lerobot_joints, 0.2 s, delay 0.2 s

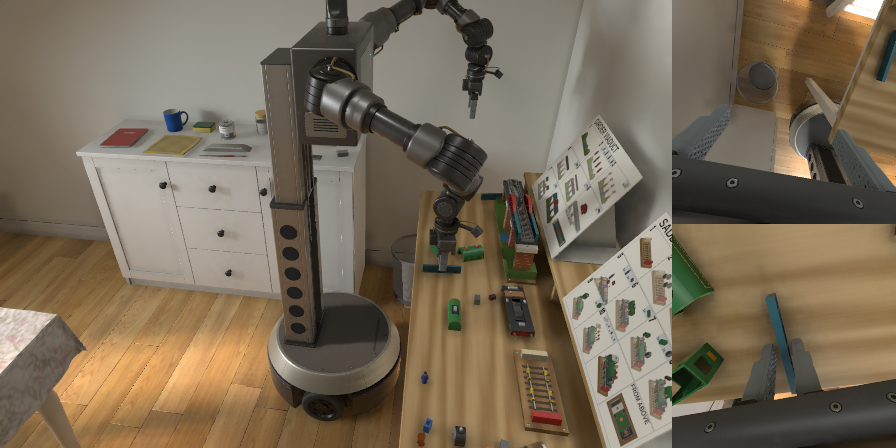R joints 78 33 -125 109 -53 -22 -23, 396 -252 831, 0 0 -100, 9 -100 0, 18. L joints -55 131 32 106 -55 13 140, 482 440 1059, 0 0 -100, 0 -100 0, 110. Torso joints 853. Base. Camera 327 -1422 1716, -17 82 -54, 98 19 -3
{"right_j1.pos": 78.1, "right_j2.pos": 32.9, "right_j3.pos": -125.0, "right_j4.pos": 109.4, "right_j5.pos": -53.1, "right_j6.pos": -22.3, "right_j7.pos": -22.9, "right_grip.pos": 16, "left_j1.pos": -55.1, "left_j2.pos": 131.1, "left_j3.pos": 31.5, "left_j4.pos": 106.3, "left_j5.pos": -54.9, "left_j6.pos": 13.2, "left_j7.pos": 139.9, "left_grip.pos": 100, "t1.pos": 853.4, "forward.pos": 0.0, "left.pos": 0.0, "turn_left.pos": 0.0}

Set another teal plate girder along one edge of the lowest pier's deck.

{"right_j1.pos": 77.5, "right_j2.pos": 33.3, "right_j3.pos": -124.9, "right_j4.pos": 109.1, "right_j5.pos": -52.2, "right_j6.pos": -22.4, "right_j7.pos": -23.9, "right_grip.pos": 0, "left_j1.pos": -55.1, "left_j2.pos": 131.1, "left_j3.pos": 31.6, "left_j4.pos": 106.3, "left_j5.pos": -54.9, "left_j6.pos": 13.2, "left_j7.pos": 140.0, "left_grip.pos": 100, "t1.pos": 853.4, "forward.pos": 0.0, "left.pos": 0.0, "turn_left.pos": 0.0}
